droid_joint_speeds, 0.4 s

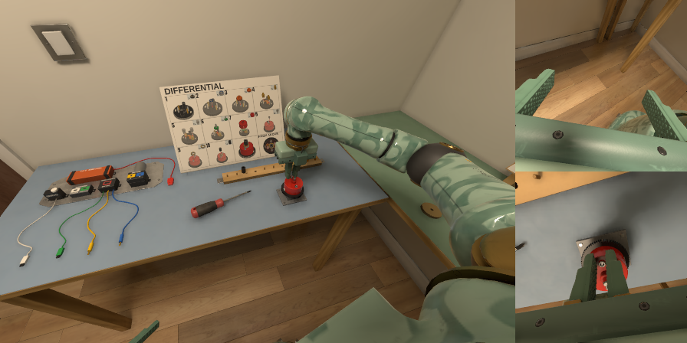R joints 62 54 -53 99 111 -121 -89, 499 -327 879, 1 1 -100, -21 -98 -1, 13. L joints -16 44 -32 113 82 -19 126, 290 134 698, 45 -73 -52, -82 -57 9, 110. Torso joints 287. Base. Camera 159 -37 1324, 63 -32 -71, -45 -89 0

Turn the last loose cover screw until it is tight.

[-0.11, -0.06, 0.15, 0.03, 0.00, -0.13, -1.52, 0.95, 0.00, 0.00, 0.00, 0.00, 0.00, 0.00, 0.00, 0.00, 0.000, 0.000, 0.000, 0.000]
